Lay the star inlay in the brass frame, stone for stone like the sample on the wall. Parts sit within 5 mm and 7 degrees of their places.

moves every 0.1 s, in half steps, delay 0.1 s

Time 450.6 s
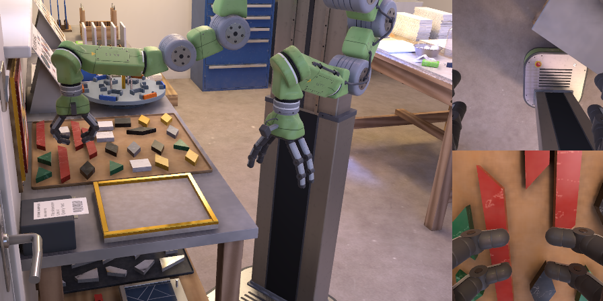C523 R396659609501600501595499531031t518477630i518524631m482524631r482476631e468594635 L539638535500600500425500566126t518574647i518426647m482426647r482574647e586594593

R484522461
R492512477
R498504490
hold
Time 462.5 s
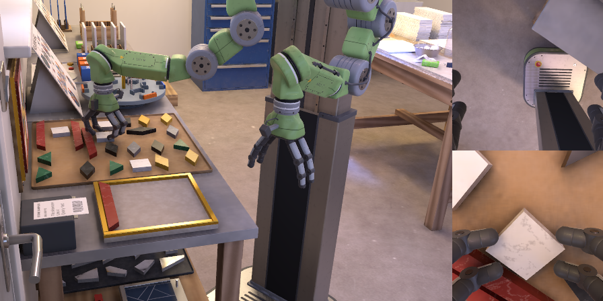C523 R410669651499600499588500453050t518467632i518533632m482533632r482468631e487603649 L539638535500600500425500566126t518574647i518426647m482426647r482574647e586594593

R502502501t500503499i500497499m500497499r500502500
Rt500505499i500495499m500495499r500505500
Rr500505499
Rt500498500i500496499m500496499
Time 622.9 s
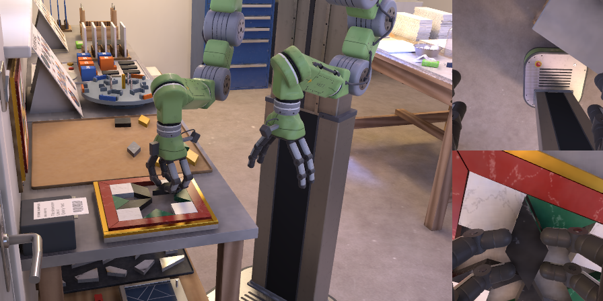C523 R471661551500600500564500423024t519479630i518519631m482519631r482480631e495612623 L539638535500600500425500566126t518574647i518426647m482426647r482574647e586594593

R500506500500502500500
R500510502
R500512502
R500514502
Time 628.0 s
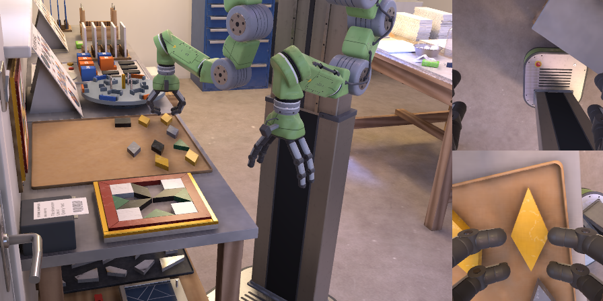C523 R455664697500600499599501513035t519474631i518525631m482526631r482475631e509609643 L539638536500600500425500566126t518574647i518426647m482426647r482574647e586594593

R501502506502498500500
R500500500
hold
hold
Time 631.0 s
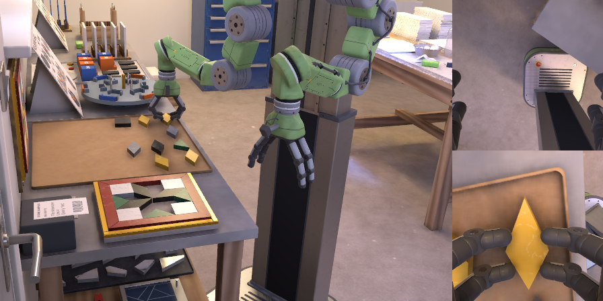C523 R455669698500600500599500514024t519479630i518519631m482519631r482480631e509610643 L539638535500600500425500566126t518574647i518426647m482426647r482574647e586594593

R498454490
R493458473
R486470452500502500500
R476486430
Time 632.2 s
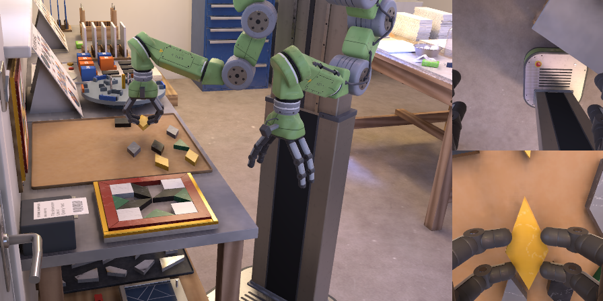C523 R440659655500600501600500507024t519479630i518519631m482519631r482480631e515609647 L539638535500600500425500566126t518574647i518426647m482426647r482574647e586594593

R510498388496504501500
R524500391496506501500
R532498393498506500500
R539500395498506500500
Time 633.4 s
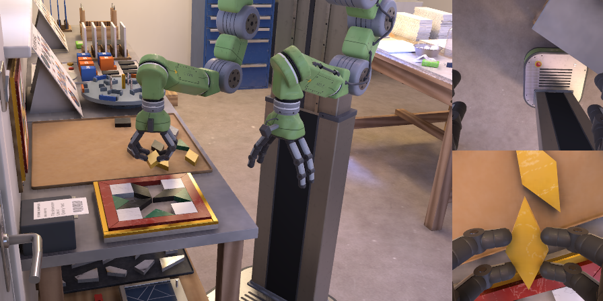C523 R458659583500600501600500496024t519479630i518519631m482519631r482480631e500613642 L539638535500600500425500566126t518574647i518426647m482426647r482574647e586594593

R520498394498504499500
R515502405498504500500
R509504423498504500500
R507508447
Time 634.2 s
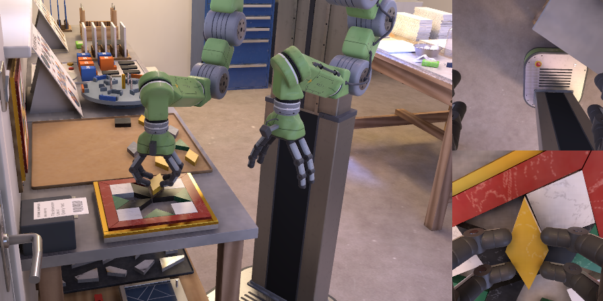C523 R463661555500600501600500492024t519479630i518519631m482519631r482480631e493611625 L539638535500600500425500566126t518574647i518426647m482426647r482574647e586594593

hold
hold
hold
R500500500498504500500
R500502500
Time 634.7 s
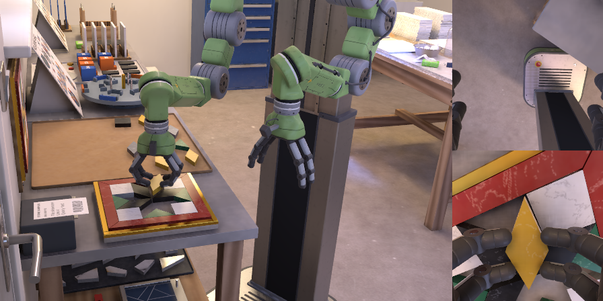C523 R463661555500600500600500492024t519479630i518519631m482519631r482480631e493611625 L539638535500600500425500566126t518574647i518426647m482426647r482574647e586594593

R500506500
R500510502500502500500
R500512502
R500514502
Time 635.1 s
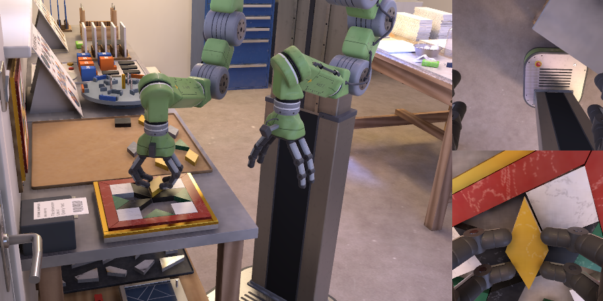C523 R463663555500600500599500489024t519479630i518519631m482519631r482480631e494611625 L539638535500600500425500566126t518574647i518426647m482426647r482574647e586594593

R500510502
R500506502t500506497i500490495m500490495r500511495
Rt500502499i500496498m500496498r500504498
Rt500499500i500501500m500501500r500499500
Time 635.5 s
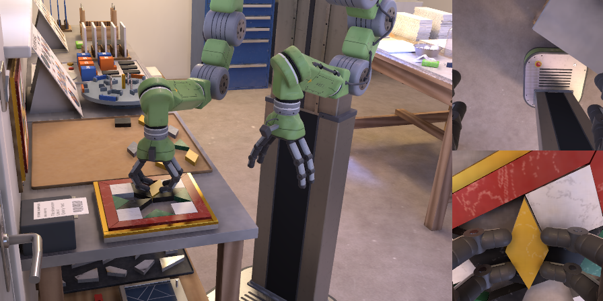C523 R463665555500600500599500489024t519479630i518519631m482519631r482480631e494612625 L539638535500600500425500566126t518574647i518426647m482426647r482574647e586594593

Rt500498500
Rt500497500i500503500m500503500r500498500
Rt500497500i500504500m500505500r500496500
Rm500504500
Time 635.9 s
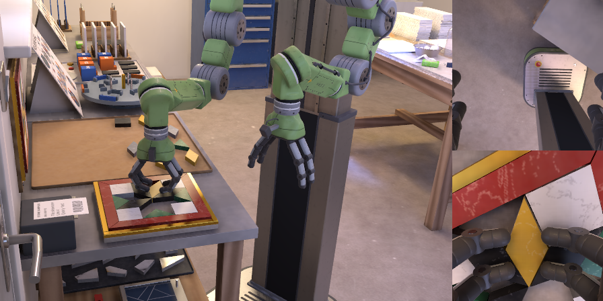C523 R462665555500600500599500489027t519478630i518520631m482520631r482479631e494612625 L539638535500600500425500566126t518574647i518426647m482426647r482574647e586594593

hold
Rt500500501
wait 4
R501498504
hold
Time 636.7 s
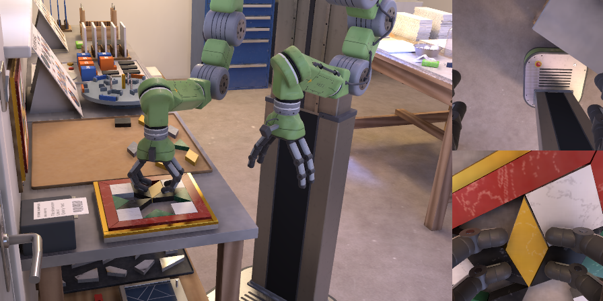C523 R463665555500600500599500489032t519476631i518524631m482524631r482476631e494612625 L539638535500600500425500566126t518574647i518426647m482426647r482574647e586594593

hold
hold
R500492502
R501482506
R498480517500498500500
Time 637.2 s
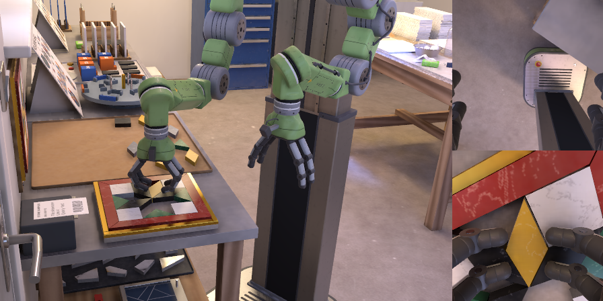C523 R463665555500600500599500489032t519476631i518524631m482524631r482476631e494612625 L539638535500600500425500566126t518574647i518426647m482426647r482574647e586594593

R493482531t499499500i500502500m500502500r500499500
R489488554500496500500
R486494574500494500500
R482500591500492500500
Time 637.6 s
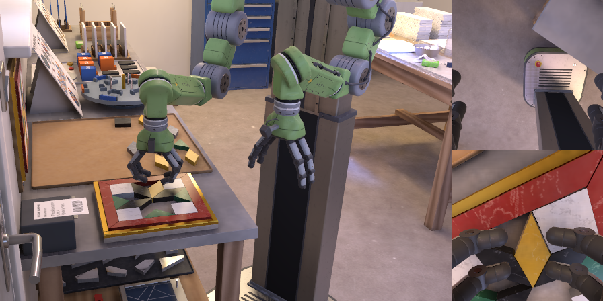C523 R461661562500600499600500491033t518475631i518525631m482525631r482475631e495612630 L539638535500600500425500566126t518574647i518426647m482426647r482574647e586594593

R479500602502490500500
R476500607502490500500
R476500607502490500500
R474500606500490502500
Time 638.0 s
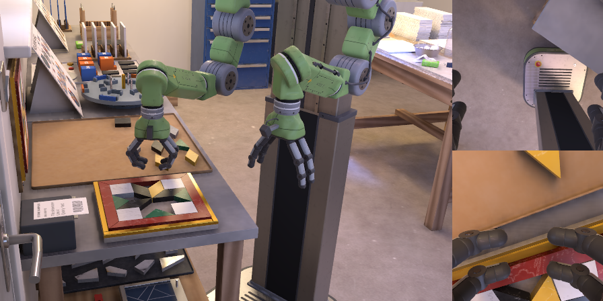C523 R457661583501600499600499498034t518475631i518525631m482526631r482475631e501614644 L539638535500600500425500566126t518574647i518426647m482426647r482574647e586594593

R474500606500490502500
R472500606502490501500
R470502607502490501500
R469500605502490501500
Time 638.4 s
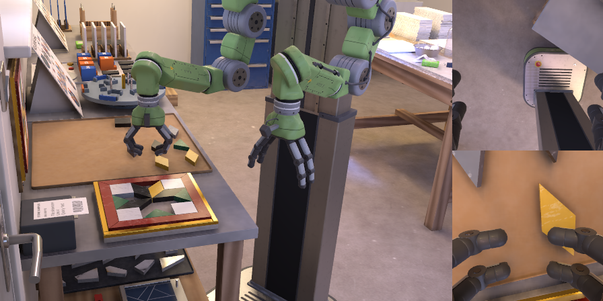C523 R450661608500600499600500506034t518475631i518525631m482526631r482475631e512612654 L539638535500600500425500566126t518574647i518426647m482426647r482574647e586594593

R469500605502492501500
R467500605502492501500
R469500605502490501500
R476502607502490500500
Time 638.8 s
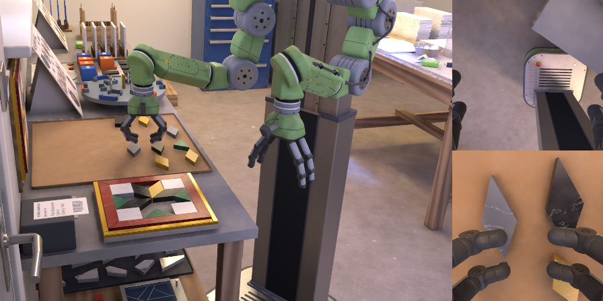C523 R444661627500600499599500512034t518475631i518525631m482526631r482475631e516611653 L539638535500600500425500566126t518574647i518426647m482426647r482574647e586594593

R483500610502490500500
R489500610504490501500
R491500610504490501500
R491500610502490501500
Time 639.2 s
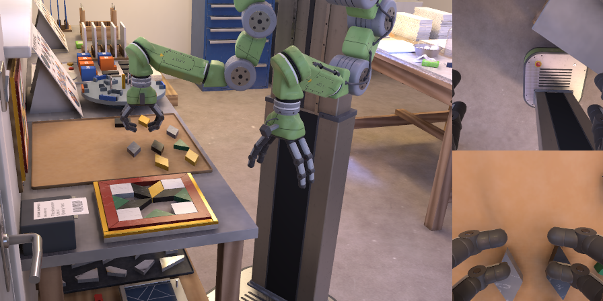C523 R440661650500600499598500519034t518475631i518525631m482526631r482475631e516610648 L539638535500600500425500566126t518574647i518426647m482426647r482574647e586594593

R490500612502490501500
R489502610502490500500
R488502606502492500500
R489510594502492500500
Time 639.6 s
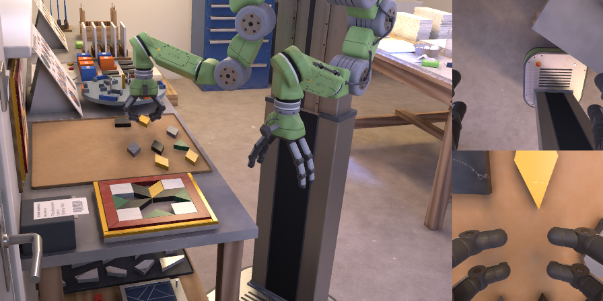C523 R439661673500600499597500526034t518475631i518525631m482526631r482475631e509610646 L539638535500600500425500566126t518574647i518426647m482426647r482574647e586594593

R490516575502492500500
R493518551
R496512532502498501500
R500506515
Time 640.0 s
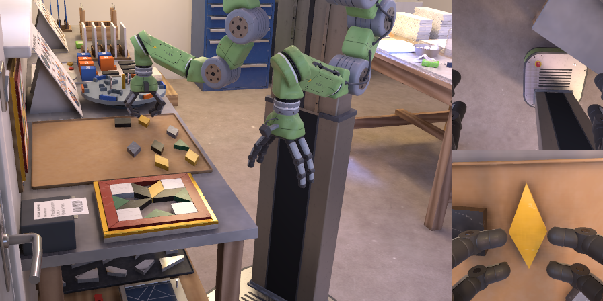C523 R436664690501600499595500531034t518475631i518525631m482526631r482475631e501610650 L539638536500600500425500566126t518574647i518426647m482426647r482574647e586594593

hold
hold
hold
hold
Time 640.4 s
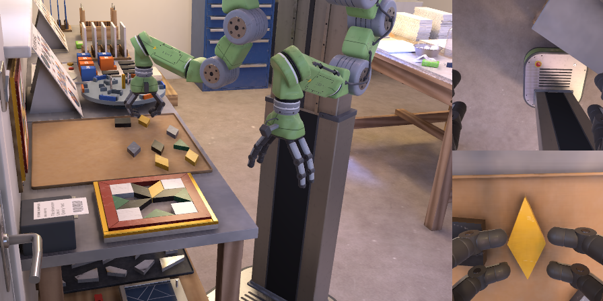C523 R436665691500600499595500531034t518475631i518525631m482526631r482475631e501610650 L539638535500600500425500566126t518574647i518426647m482426647r482574647e586594593

hold
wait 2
R501508498
R501516498
R500516498
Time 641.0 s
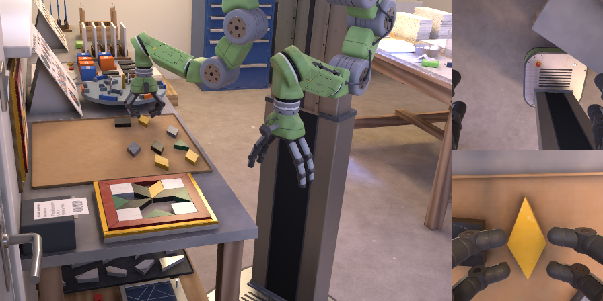C523 R436666691500600500595500531034t518475631i518525631m482526631r482475631e501610650 L539638536500600500425500566126t518574647i518426647m482426647r482574647e586594593

R500514498
R502510500
hold
hold
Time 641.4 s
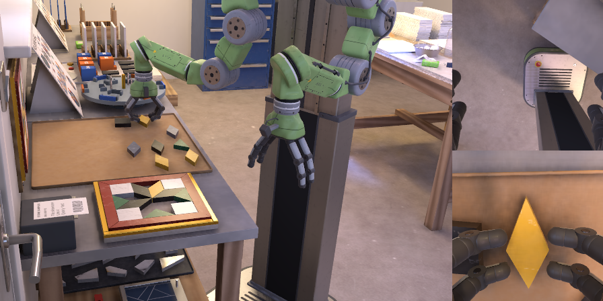C523 R436669691500600500595500531034t518475631i518525631m482526631r482475631e501611650 L539638536500600500425500566126t518574647i518426647m482426647r482574647e586594593

R500500500t500504500i500497500m500497500r500503500
Rt500506500i500494500m500495500r500506500
Rm500495500
Ri500494500m500495500r500506500
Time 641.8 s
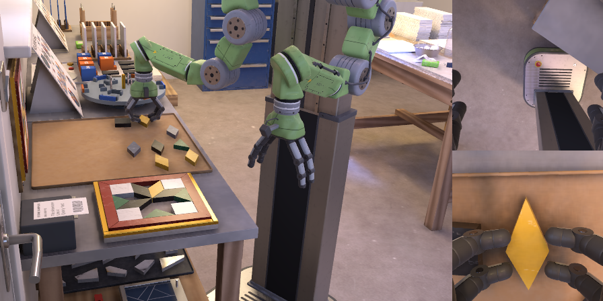C523 R436669691500600500595500531027t518479631i518522631m482523631r482478631e501611650 L539638535500600500425500566126t518574647i518426647m482426647r482574647e586594593

Rt500497500i500494500m500495500r500506500
Ri500500499m500495499r500506499
Rt500501498i500495497m500495497r500505497
Rt500506497i500490494m500491495r500510494
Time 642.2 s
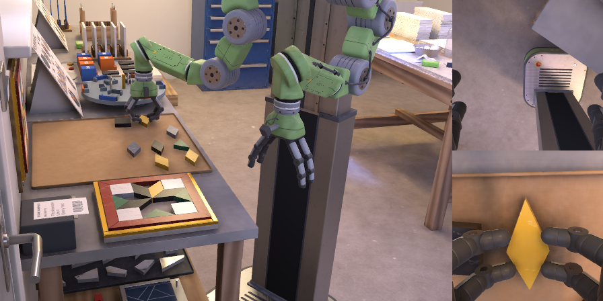C523 R436669691500600500595500531026t518478631i518520632m482520632r482481632e501611650 L539638535500600500425500566126t518574647i518426647m482426647r482574647e586594593

Rt500508496i500486493m500487493r500514492
Rt500506497i500488494m500489494r500513493
R502498500t500505498i500490496m500491496r500511495
R502490500
R502480500
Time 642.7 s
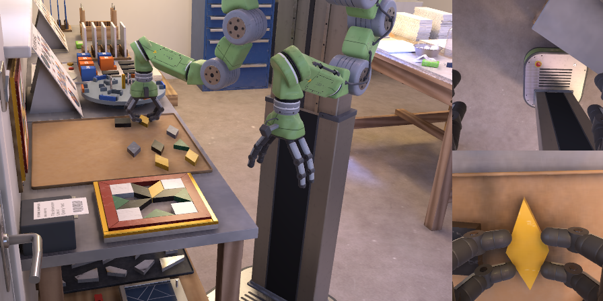C523 R436669691500600500595500531024t518479630i518520631m482520631r482481632e501611650 L539638536500600500425500566126t518574647i518426647m482426647r482574647e586594593

R501464496
R501454489500498500500
R503458472500492500500i500489495m500490495r500512494
R506472451500488500500t501506497i500488494m500488494r500513493
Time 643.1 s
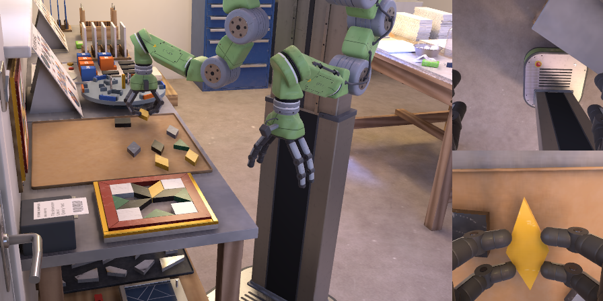C523 R436661689500600500595500532024t518479630i518519631m482520631r482481632e501610650 L539638536500600500425500566126t518574647i518426647m482426647r482574647e586594593

R506484426500484500500t501507496i500486493m500487493r500514492
R508494409500480500500
R509500397500476498500
R509500390498474499500e537506499
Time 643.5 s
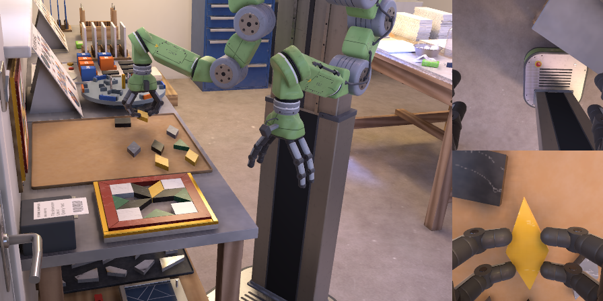C523 R437659673500600501590500544024t519480630i518519631m482519631r482480632e508609647 L539638535500600500425500566126t518574647i518426647m482426647r482574647e586594593

R508500386498474500500
R509500388498476500500
R509498390498476500500
R509500390498474500500
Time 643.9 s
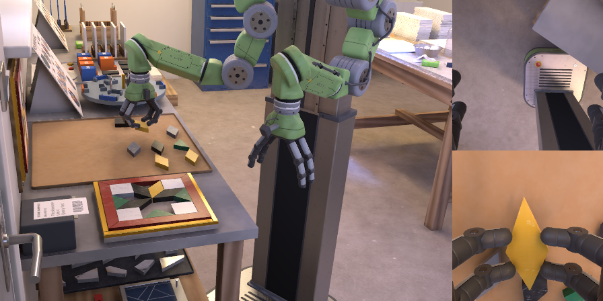C523 R439659649500600501580499560024t519480630i518519631m482519631r482480632e515609648 L539638535500600500425500566126t518574647i518426647m482426647r482574647e586594593

R510500388498474499500
R512500387498474499500
R512500387498474499500
R510500388496474501500
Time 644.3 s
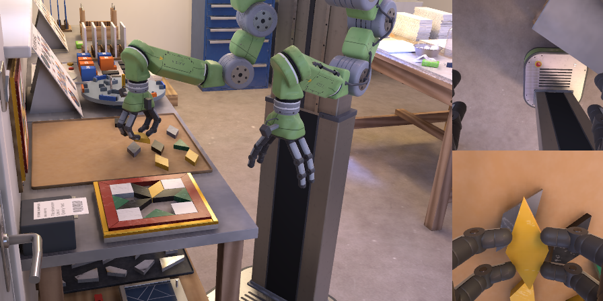C523 R442659622500600501565499576024t519480630i518519631m482519631r482480632e511610652 L539638535500600500425500566126t518574647i518426647m482426647r482574647e586594593

R510498388496476501500
R510498388498476500500
R510498388498474499500
R510498388498474499500
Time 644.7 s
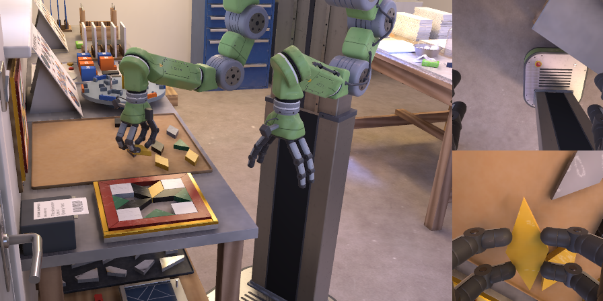C523 R444659598500600501549499587024t519480630i518519631m482519631r482480632e502611647 L539638535500600500425500566126t518574647i518426647m482426647r482574647e586594593

R510498388498474499500
R510498388498474500500
R509498388498474500500
R509498388498476500500
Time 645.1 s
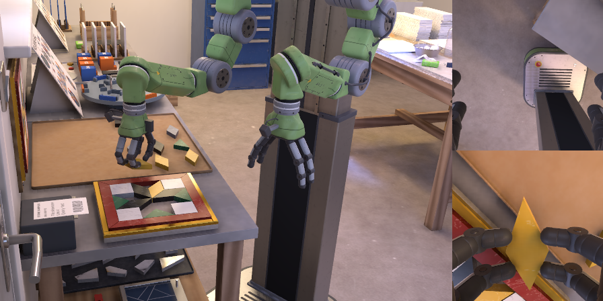C523 R446659577500600501534499594024t519480630i518519631m482519631r482480632e495610637 L539638535500600500425500566126t518574647i518426647m482426647r482574647e586594593

R509498390496476499500
R510498392496476499500
R509500405498478500500
R507502422498482500500
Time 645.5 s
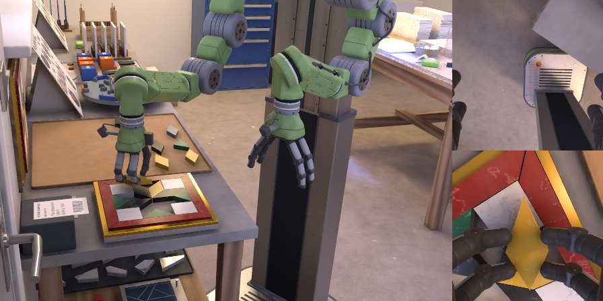C523 R448659554500600501517499599024t519480630i518519631m482519631r482480632e487607622 L539638535500600500425500566126t518574647i518426647m482426647r482574647e586594593

R505506447498488500500
R502508468496492501500
R499506488i501486493m501488494r501515493
Ri501486492m501488494r501515492
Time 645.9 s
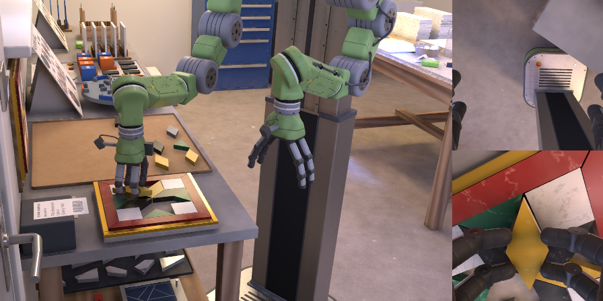C523 R449661544500600501508499600024t519480630i518519631m482519631r482480632e485603612 L539638535500600500425500566126t518574647i518426647m482426647r482574647e586594593

Ri501486492m501488494r501515492
Ri501486492m501488494r501515492
Ri501486492m501488494r501515492
Ri501486492m501488494r501515492
Ri501486492m501488494r501515492
Ri501486492m501488494r501515492
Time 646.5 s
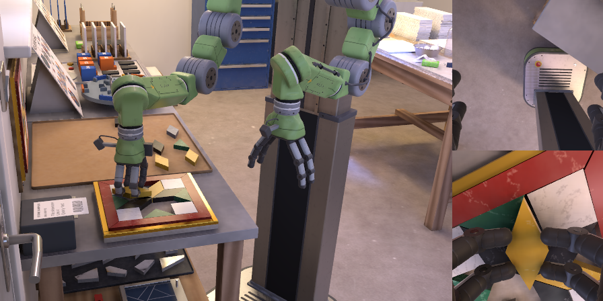C523 R449661544500600500509500600024t519480630i518519631m482519631r482480632e485604612 L539638535500600500425500566126t518574647i518426647m482426647r482574647e586594593

Ri501486492m501488494r501515492
Ri501486492m501488494r501515492
Ri501486492m502488494r502515492
Ri502486492m502488494r502515492
Ri502486492m502488494r502515492
R501500504502502500500i502486492m502488494r502515492
R499504504502504500500t499507497i502486492m502488494r502515492
R500508502i502486492m502488494r502515492
R500510502i502486492m502488494r502515492
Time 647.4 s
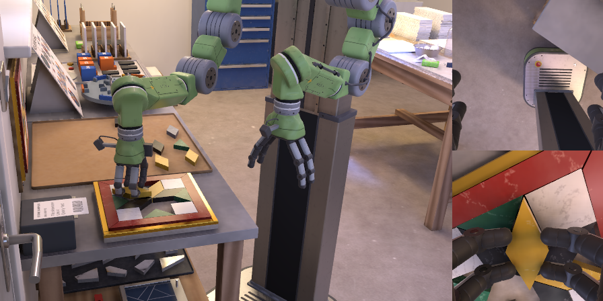C523 R448662544500600501510499599024t519479630i518519631m482519631r482480632e485603612 L539638535500600500425500566126t518574647i518426647m482426647r482574647e586594593

R500512502i502486492m502488494r502515492
R500510502i502486492m502488494r502514492
R500506502i502486492m502488494r502514492
R500504502t500504498i501493496m501494497r501508496
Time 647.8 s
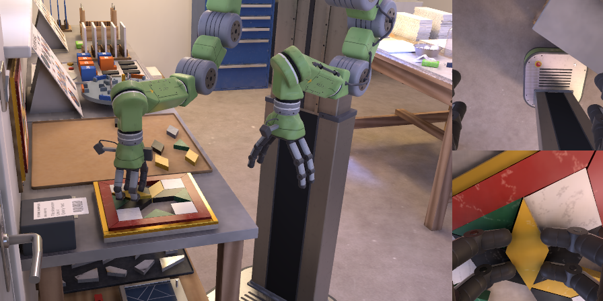C523 R448665544500600501510499599024t518479631i518519631m482520631r482480632e485604612 L539638535500600500425500566126t518574647i518426647m482426647r482574647e586594593

Rt500501500i500499500m500499500r500501500
Rt500499500i500501500m500501500r500499500
Rt500498500i500502500m500502500r500498500
Rt500497500i500503500m500503500r500497500
